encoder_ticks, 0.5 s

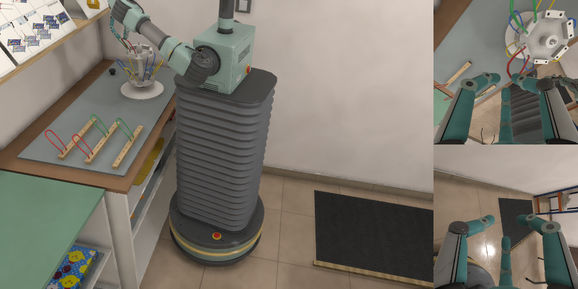R joints 19 26 -131 63 -134 72 72, -90 -395 468, -63 -53 -57, -78 42 47, 45, tips 0 -31 147, 27 15 146, -27 16 147. L joints 116 -2 -102 55 -101 116 -71, 558 -36 1132, 0 0 -100, 5 -100 0, 23, tips 0 20 146, 17 -10 147, -17 -10 147. Torso joints 358. Base. Camera -494 1366 1781, 29 -75 -60, -92 -39 5
2267,2349,553,2770,521,2869,2865,45,0,-31,147,27,15,146,-27,16,147,3362,2030,886,2671,899,3368,1237,23,0,20,146,17,-10,147,-17,-10,147,358,0,0,2048

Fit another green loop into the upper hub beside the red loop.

2267,2348,553,2768,522,2868,2863,45,0,-31,147,26,16,146,-27,16,146,3341,2264,890,2953,873,3298,995,23,0,19,146,17,-10,147,-17,-9,146,358,0,0,2048
